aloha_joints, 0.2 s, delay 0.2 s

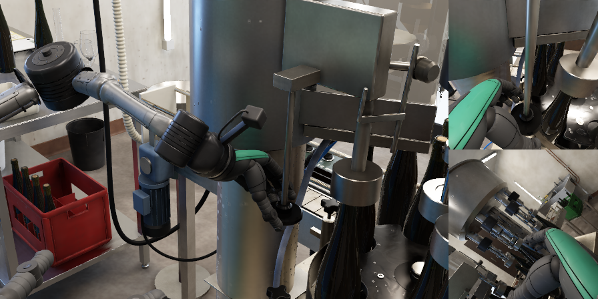R joints 39 10 19 136 46 -83 83, 455 -207 1392, 49 87 6, 87 -49 5, 96, tips 15 -12 123, 21 106 124, 4 106 125, -13 107 122, -28 104 102. L joints 120 36 -110 89 -118 85 -40, 639 207 1205, 57 -15 -81, -26 -96 0, 73, tips 15 -3 124, 21 -90 126, 4 -91 125, -12 -91 122, -28 -92 108. Torso joints 330. Camera 563 -542 1680, -2 89 -45, 100 3 1
[2.091, 0.628, -1.916, 1.561, -2.063, 1.487, -0.701, 0.76, 0.015, -0.003, 0.124, 0.021, -0.090, 0.126, 0.004, -0.091, 0.125, -0.012, -0.091, 0.122, -0.028, -0.092, 0.108, 0.682, 0.183, 0.333, 2.376, 0.794, -1.457, 1.445, 1.00, 0.015, -0.012, 0.123, 0.021, 0.106, 0.124, 0.004, 0.106, 0.125, -0.013, 0.107, 0.122, -0.028, 0.104, 0.102, 0.330]

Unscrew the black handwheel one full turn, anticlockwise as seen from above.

[2.090, 0.627, -1.916, 1.560, -2.064, 1.486, -0.701, 0.55, 0.015, -0.016, 0.124, 0.021, -0.080, 0.126, 0.004, -0.078, 0.125, -0.012, -0.079, 0.122, -0.028, -0.080, 0.109, 0.682, 0.183, 0.334, 2.376, 0.795, -1.457, 1.445, 1.00, 0.015, -0.012, 0.123, 0.021, 0.106, 0.124, 0.004, 0.106, 0.125, -0.013, 0.107, 0.122, -0.028, 0.104, 0.102, 0.330]
